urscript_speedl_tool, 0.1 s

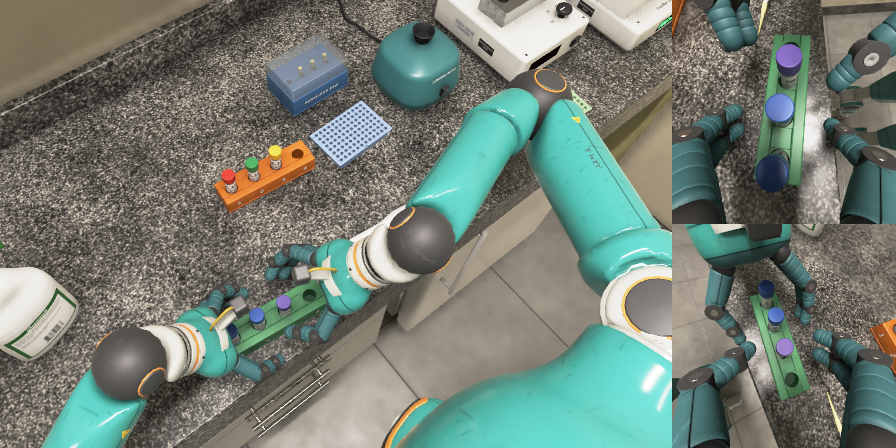R -49 720 255, -65 76 -3, -26 -19 95, 63, tips 0 -40 145, 12 40 146, -12 40 146. L -95 770 232, 43 81 40, 58 9 -81, 89, tips 0 54 145, 12 -53 147, -12 -53 147. Camera 792, 2 89 46, 100 -2 0

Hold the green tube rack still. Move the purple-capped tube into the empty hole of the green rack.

speedl(in_tool([0.000, 0.000, 0.000, 0.00, 0.00, 0.00]), a=5) # right
rq_move(129) # right
set_thumb([0.000, 0.000, 0.000]) # right
set_index([0.000, 0.000, 0.000]) # right
set_middle([0.000, 0.000, 0.000]) # right
speedl(in_tool([0.000, 0.000, 0.000, 0.00, 0.00, 0.00]), a=5) # left
rq_move(74) # left
set_thumb([0.000, 0.000, 0.000]) # left
set_index([0.000, 0.000, 0.000]) # left
set_middle([0.000, 0.000, 0.000]) # left
